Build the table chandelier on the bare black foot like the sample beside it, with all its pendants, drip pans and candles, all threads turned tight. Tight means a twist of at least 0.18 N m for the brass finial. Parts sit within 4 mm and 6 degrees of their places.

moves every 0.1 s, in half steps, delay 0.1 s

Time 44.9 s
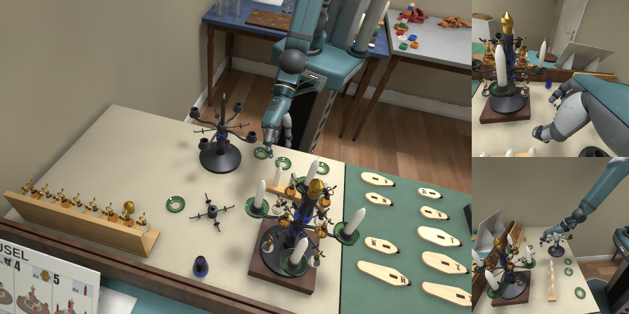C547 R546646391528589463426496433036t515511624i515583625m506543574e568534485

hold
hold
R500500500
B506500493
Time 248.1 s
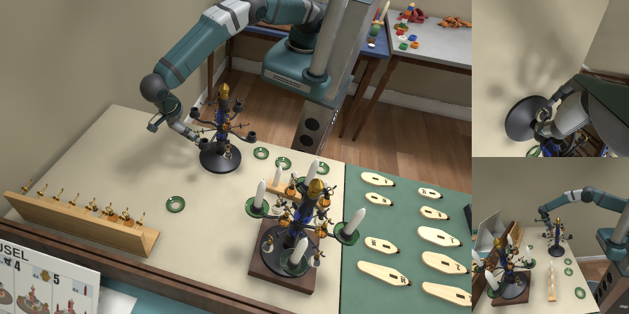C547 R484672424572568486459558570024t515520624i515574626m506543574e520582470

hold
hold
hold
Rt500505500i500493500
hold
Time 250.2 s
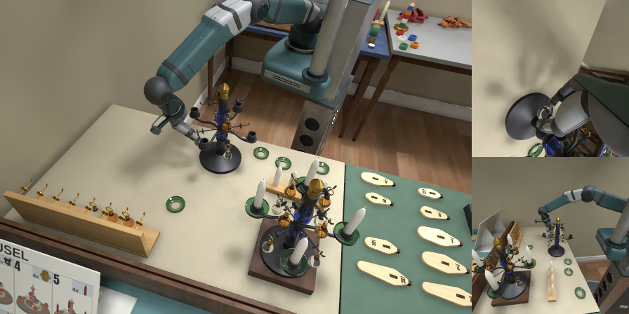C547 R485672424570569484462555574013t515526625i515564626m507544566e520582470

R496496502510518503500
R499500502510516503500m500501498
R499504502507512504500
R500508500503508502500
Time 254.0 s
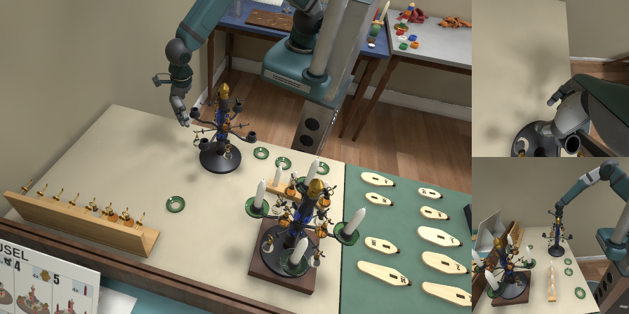C547 R473668439531580449462560571023t515520625i515573625m506544574e527553488

R496512491507502492500
R492520477514506483500
R486506455520510477500
R485486438522510478500
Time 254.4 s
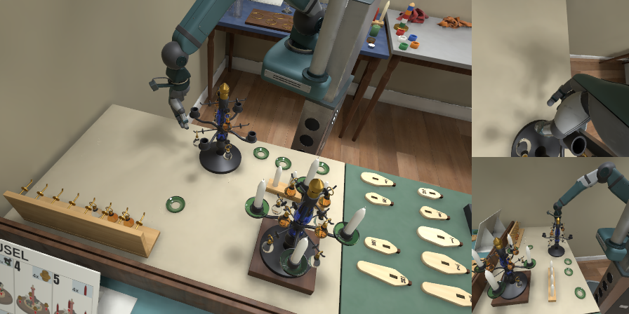C547 R472670436536580453469558575023t515520625i515573625m506544574e522561483

R499480442522500478500
R518488457518488476500
R530500476514478476500
R535508488508474477500
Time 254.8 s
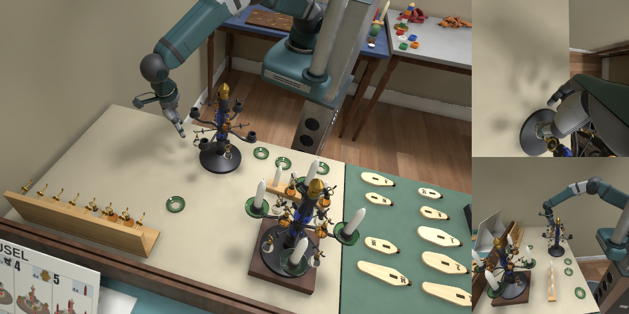C547 R474667425551579466476551583023t515520625i515573625m506544574e519576474

R538520494506476482500
R540528495503480488500
R534526494501486494500
R521520496499492497500
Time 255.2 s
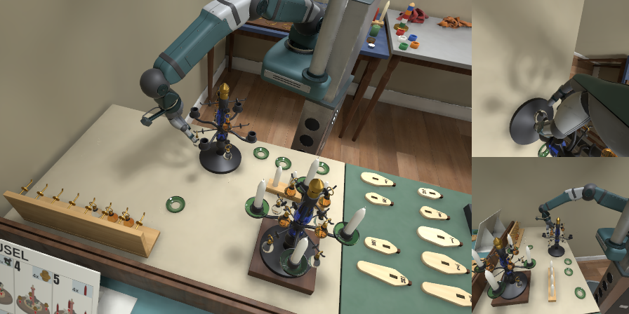C547 R482671424564574478469551580023t515520625i515573625m506544574e520581471

R510512499
R503504499500500500500
hold
hold
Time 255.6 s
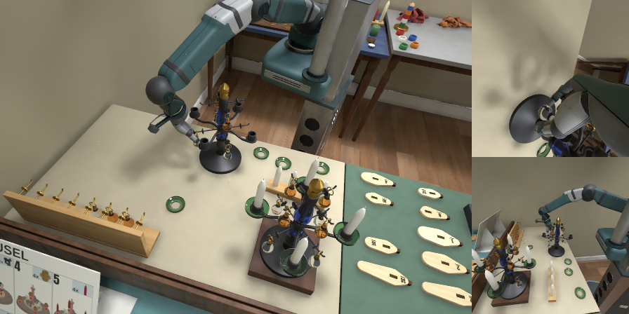C547 R484673423565573479468551580023t515520625i515573625m506544574e521581470

Rt500506500i500495500
hold
Ri500495500
Rt500505500i500495500
Rt500505500i500495500
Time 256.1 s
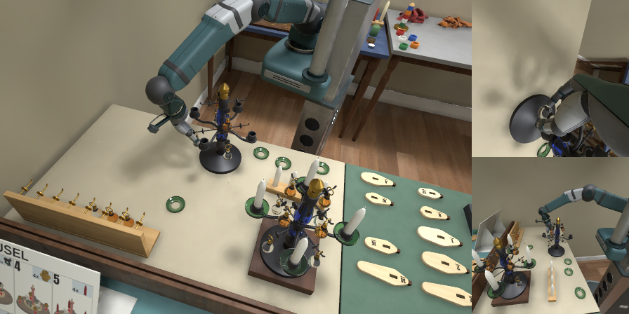C547 R484673423565573479468551580014t515526625i515568626m506544574e521581470

Rt500505500i500495500
Rt500503499i500496499
Rt500507498i501493498m500500497
Rt500508497i501492497
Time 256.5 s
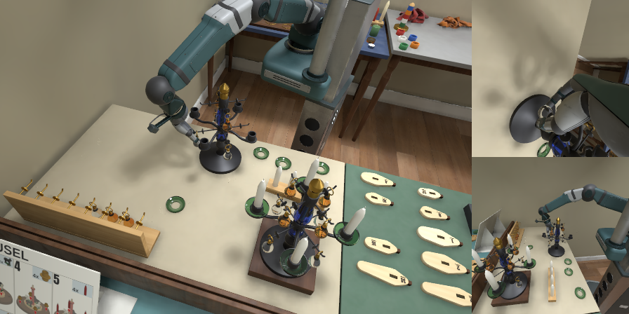C547 R484673423565573479468551580012t515528625i515566626m506544573e521581470

Rt500510498i501491498m500500497
Rt501509498m500500497
Rm500500497
Rm500500497
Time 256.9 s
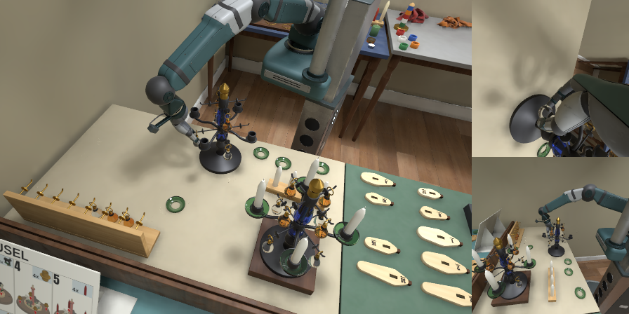C547 R484673423565573479468551580012t515528624i515566626m506544569e521581470

hold
R503494502502502501500m500500497
R506488501
R507494500502502501500
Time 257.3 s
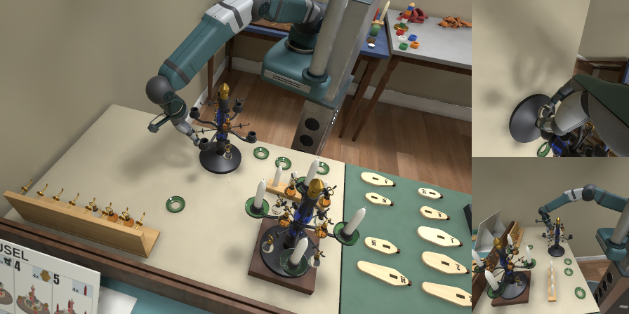C547 R485672424564574479468551580012t515528624i515566626m506544566e521580470

R504504500m500500497
R500508500
R500506500
R500504500m500501499
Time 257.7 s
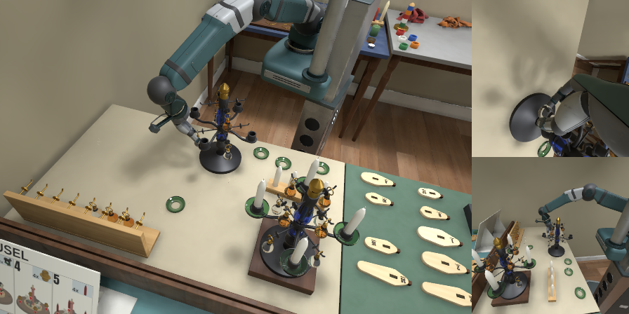C547 R485673423564574479469550581012t515528624i515566626m506544563e521580470

hold
hold
Rt501507499i501493499
Rt500502500i500498500
Rt500499500i500501500
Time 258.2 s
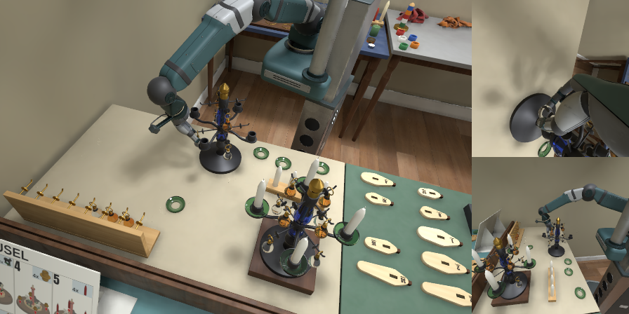C547 R485673423564574479469550581012t515528625i515566626m506545563e521580470

Rt500497500i500503500
Rt500495500i500505500
Rt500493499i500507499m500499505
Rt500495500i500505500m500499506
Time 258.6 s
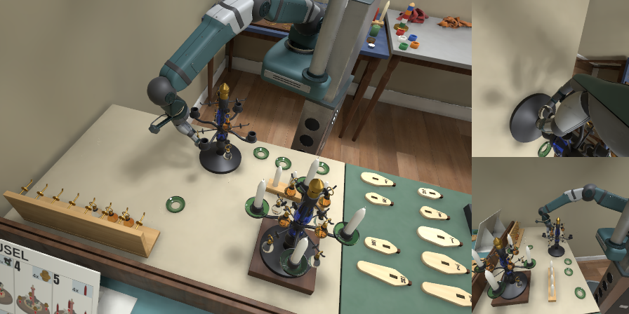C547 R485674423564574479469550581020t515523625i515571626m506544564e521580470

Ri500502500m500500506
Rm500500506
Rm500500506
Rm500500502
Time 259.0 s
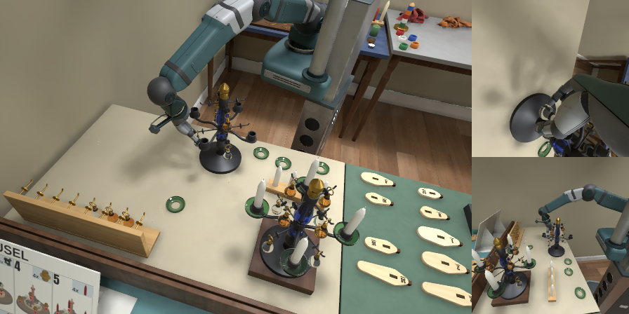C547 R485674423564574479469550581024t515520625i515574626m506544571e521580470

Rm500500502
hold
R499496502
R486480504498498499500
R476464505494494499500
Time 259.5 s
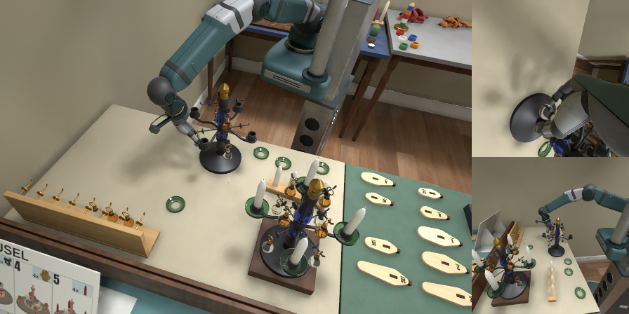C547 R485673423564574479469550580024t515520625i515574626m506543574e521580470

R481462501488484500500
R494470494484474500500
R501474491482470499500
R502474489482468499500
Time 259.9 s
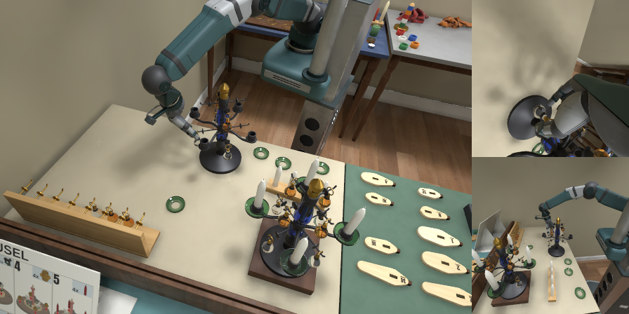C547 R482666423567571481459558571024t515520625i515574626m506543574e521576472

R502474489484468500500
R502474489484468500500
R502474489484468500500
R502476489486468501500
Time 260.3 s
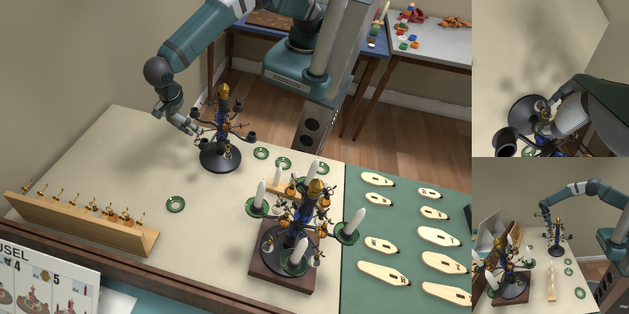C547 R482661421571570489444565552024t515520625i515574626m506543574e523571473

R502476489486468501500
R501478491487470502500
R501480494489474503500
R501484494492482502500
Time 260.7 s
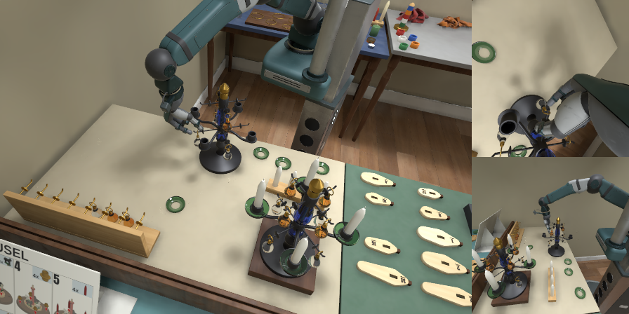C547 R483656419572570498434569531024t515520625i515574626m506543574e525568474

R501492498496490500500
hold
R499500502500500500500
hold
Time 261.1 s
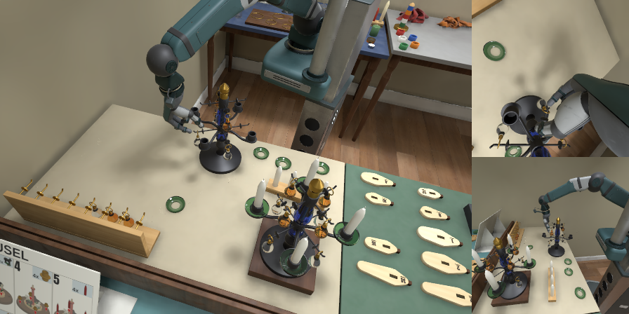C547 R483654419571570501432569525024t515520625i515574626m506543574e526567474

hold
R493500505505506496500
R485502510512514491500
R479506513518520489500
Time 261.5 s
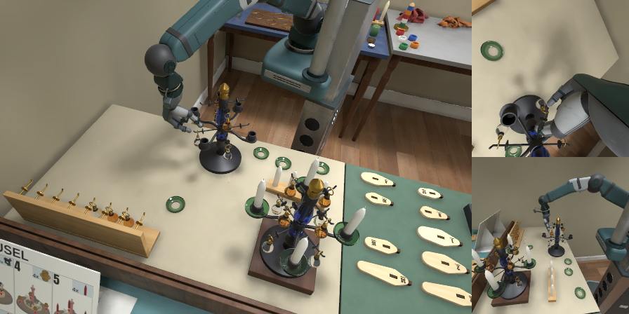C547 R481654420573568500435570531024t515520625i515574626m506543574e524571473

R479510513520524489500
R484512512521528491500
R488516509522530494500
R494518506520530498500
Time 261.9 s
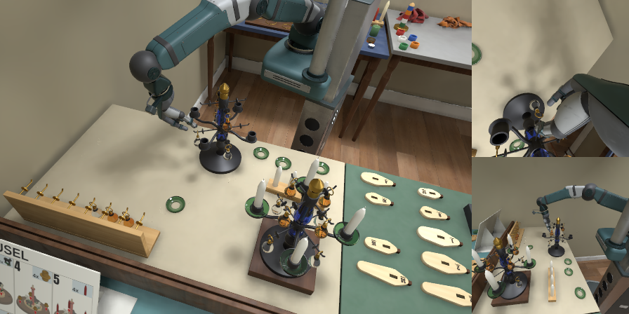C547 R478657422577563494450566555024t515520625i515574626m506543574e518583471

R500522504518530501500
R506524501518532506500
R510526499517532507500
R512528500516530509500
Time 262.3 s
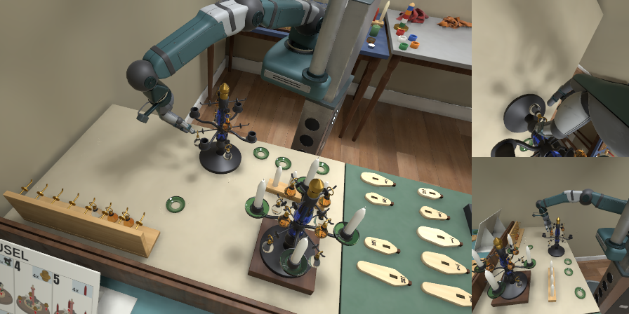C547 R478662422573567486461558571024t515520625i515574626m506543574e518588470

R513534505512530511500
R521540512507522511500
R526542515501512510500
R526536508
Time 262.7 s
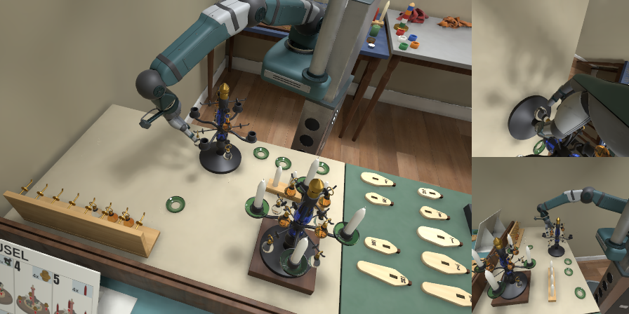C547 R482670424565573479469551580024t515520625i515574626m506543574e519582470

R521524500
R512512495499498502500
hold
hold
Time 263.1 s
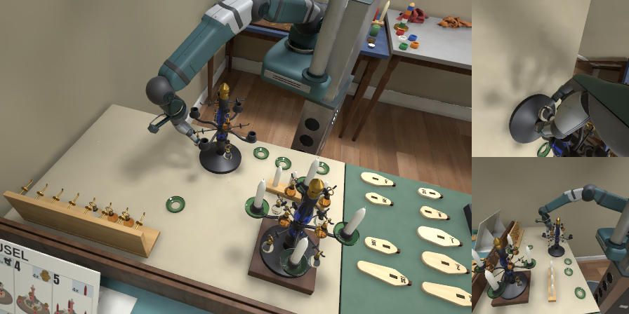C547 R485673423564574479468551580024t515520625i515574626m506543574e521581470

hold
Rt500506500i500493500
hold
Rt500506500i500493500
Rt500506500i500493500
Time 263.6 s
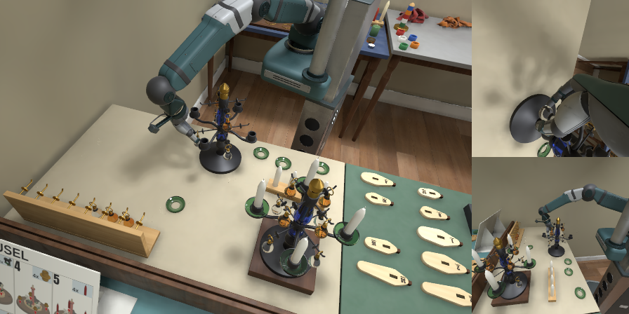C547 R485673423564574479468551580016t515525625i515568626m506543574e521581470

Rt500506500i500493500
Rt500503499i500496499
Rt501507498i501493498m500500499
Rt501509497i502491497m500500497
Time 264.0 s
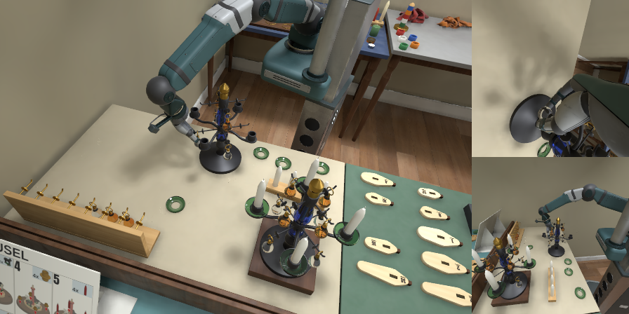C547 R485673423564574479468551580013t515526625i515565626m506544574e521581470

hold
Rt501510498i502490498m500500497
Rm500500497
Rm500500497
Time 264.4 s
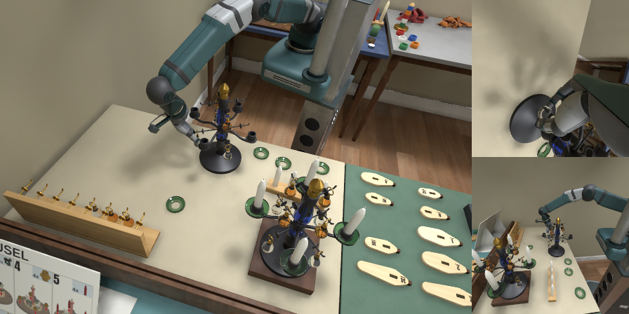C547 R485673423564574479468551580012t515527624i516564626m506544570e521581470

hold
R500496500499496497500m500500497
R503490499498492496500
R504490498496488495500
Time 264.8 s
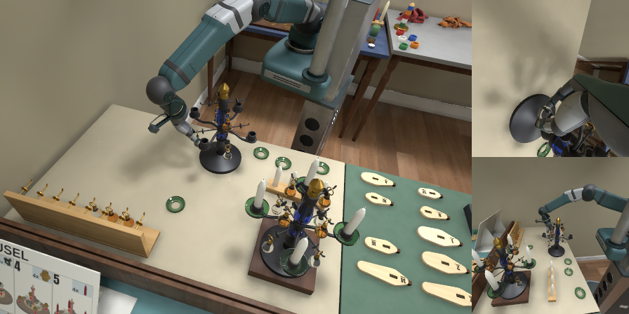C547 R485673423566573480467552579012t515527625i516564626m507544567e521581470

R505496496496486495500i500490497m500500497
R504504498498490496500
R501510498
R501508498m500501498
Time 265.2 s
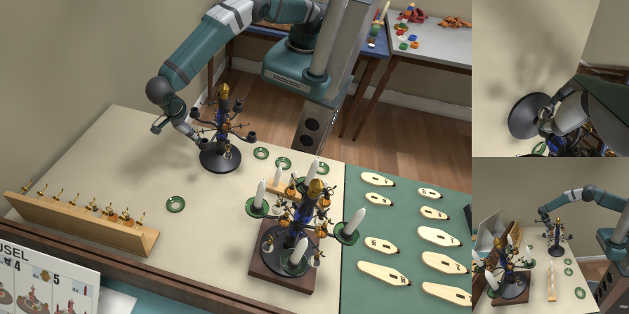C547 R486673423569570484462554575012t515527625i515564626m507544564e521582469

hold
hold
hold
Rt501505499i501495499
R499500502t500501500i500499500
